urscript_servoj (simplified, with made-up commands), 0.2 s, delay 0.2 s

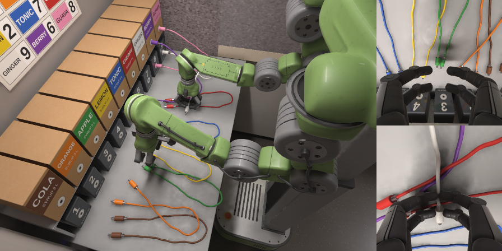R joints -4 -32 76 57 140 125 -41, 441 -158 865, 0 7 -100, -100 -1 0, 1, tips 19 -10 131, 18 7 131, -18 14 130, -18 -14 131. L joints -3 -24 82 63 114 154 27, 480 180 998, 10 -1 -99, 0 100 0, 24, tips 18 20 131, 18 -20 131, -18 -20 131, -18 20 131. Torso joints 746. Base. Camera 221 503 1721, 19 -53 -83, -96 -27 -4
right: servoj([-0.0616, -0.5571, 1.3300, 0.9893, 2.4405, 2.1897, -0.7079])
right: rq_move(254)
right: set_thumb([0.019, -0.010, 0.131])
right: set_index([0.018, 0.007, 0.131])
right: set_middle([-0.018, 0.014, 0.130])
right: set_ring([-0.018, -0.014, 0.131])
left: servoj([-0.0442, -0.4225, 1.4394, 1.0999, 1.9963, 2.6962, 0.4658])
left: rq_move(206)
left: set_thumb([0.018, 0.020, 0.131])
left: set_index([0.018, -0.020, 0.131])
left: set_middle([-0.018, -0.020, 0.131])
left: set_ring([-0.018, 0.020, 0.131])
set_torso([0.746])
set_base([0.000, 0.000, 0.0000])

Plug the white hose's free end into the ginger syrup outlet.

right: servoj([-0.0590, -0.5805, 1.4169, 0.9877, 2.3762, 2.2915, -0.7447])
right: set_thumb([0.019, 0.004, 0.121])
right: set_index([0.018, -0.014, 0.116])
right: set_middle([-0.018, -0.006, 0.117])
right: set_ring([-0.018, 0.007, 0.118])
left: servoj([-0.0442, -0.4238, 1.4402, 1.1008, 1.9960, 2.6964, 0.4656])
left: set_thumb([0.018, 0.021, 0.131])
left: set_index([0.018, -0.019, 0.130])
left: set_middle([-0.018, -0.019, 0.130])
left: set_ring([-0.018, 0.020, 0.130])
set_base([0.000, 0.000, 0.0002])
